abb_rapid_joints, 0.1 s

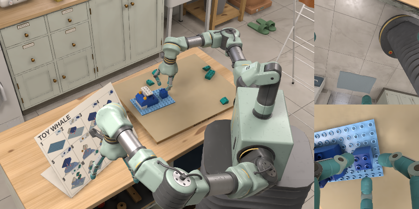R joints 84 84 -83 111 -126 104 0, 401 -484 979, 11 -1 -99, -99 10 -11, 39, tips 0 -28 147, 23 13 147, -23 13 147. L joints 123 36 -102 86 -107 124 -84, 508 219 1199, 0 0 -100, 0 -100 0, 142, tips 0 82 147, 71 -41 147, -71 -41 147. Torso joints 388. Base. Camera 300 1015 2253, 7 -73 -68, -99 -10 1
T_ROB_R: MoveAbsJ [84.0,84.2,-82.8,110.6,-126.3,103.6,0.1], vmax, fine, tool0;
T_ROB_R: g_MoveTo 38.6;
T_ROB_R: Set_thumb [0.0,-28.3,147.0];
T_ROB_R: Set_index [23.2,13.5,146.9];
T_ROB_R: Set_middle [-23.1,13.4,146.8];
T_ROB_L: MoveAbsJ [123.1,36.2,-102.0,86.1,-107.5,124.0,-83.9], vmax, fine, tool0;
T_ROB_L: g_MoveTo 142.1;
T_ROB_L: Set_thumb [0.0,82.0,146.6];
T_ROB_L: Set_index [71.1,-41.1,146.5];
T_ROB_L: Set_middle [-71.1,-41.0,146.5];
Set_torso [388.0];
Set_base [0.0,0.0,0.0];

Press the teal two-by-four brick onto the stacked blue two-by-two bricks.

T_ROB_R: MoveAbsJ [82.8,91.5,-83.2,111.0,-122.9,101.2,-17.9], vmax, fine, tool0;
T_ROB_R: g_MoveTo 49.5;
T_ROB_R: Set_thumb [0.0,-32.8,146.9];
T_ROB_R: Set_index [28.2,16.5,146.8];
T_ROB_R: Set_middle [-28.3,16.7,146.6];
T_ROB_L: MoveAbsJ [123.1,36.3,-102.0,86.2,-107.5,124.0,-83.9], vmax, fine, tool0;
